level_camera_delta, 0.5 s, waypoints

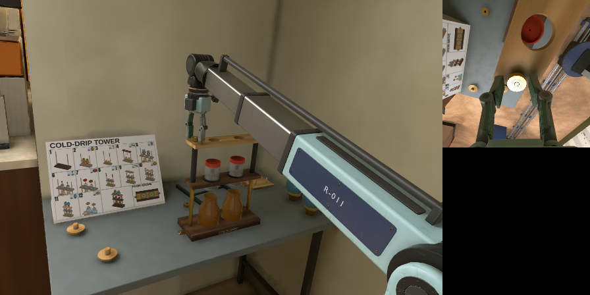R -59 303 1018, 0 100 0, 82 0 -58, 39. Camera 1433, 3 32 95, 100 -9 0

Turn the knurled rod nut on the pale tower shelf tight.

R500500500501450500461
